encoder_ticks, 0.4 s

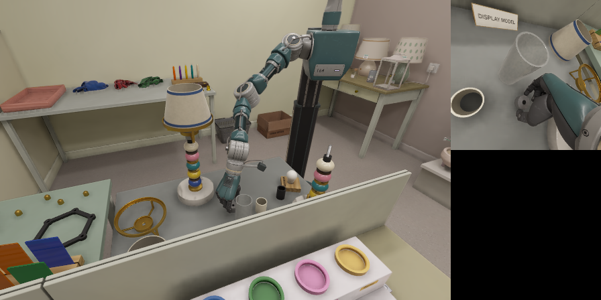R joints 47 40 -54 44 50 -49 30, 634 -411 27, -19 9 -98, 89 -41 -21, 24, tips 15 20 124, 15 73 125, 6 44 74, -10 40 66, -22 39 60. Torso joints 748. Base. Camera 1259 -374 659, -85 -9 -52, -9 100 -1
2586,2499,1435,2550,2621,1493,2389,24,15,20,124,15,73,125,6,44,74,-10,40,66,-22,39,60,748,0,0,2048

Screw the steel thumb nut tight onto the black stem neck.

2584,2488,1436,2528,2621,1507,2380,3,16,30,123,16,61,123,6,44,72,-10,40,65,-21,39,58,748,0,0,2048
